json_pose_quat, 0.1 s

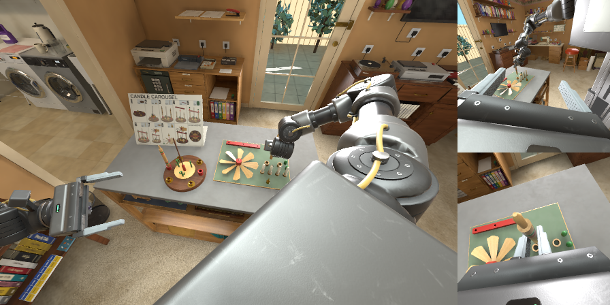R 392 -580 147, 44 -55 -71, -78 -62 0, 15. L 426 53 369, -37 -93 -7, -88 37 -29, 110. Base. Head -39 50. Camera 109 -50 758, 50 -41 -76, -64 -77 0
{"right": {"position": [0.392, -0.580, 0.147], "rotation": [0.165, 0.833, -0.402, 0.344], "gripper": 0.015}, "left": {"position": [0.426, 0.053, 0.369], "rotation": [0.502, 0.319, -0.658, 0.462], "gripper": 0.110}, "base": [0.000, 0.000, 0.000], "head": [-0.689, 0.870]}

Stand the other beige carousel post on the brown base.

{"right": {"position": [0.440, -0.544, 0.149], "rotation": [0.142, 0.857, -0.346, 0.354], "gripper": 0.008}, "left": {"position": [0.427, 0.054, 0.369]}}
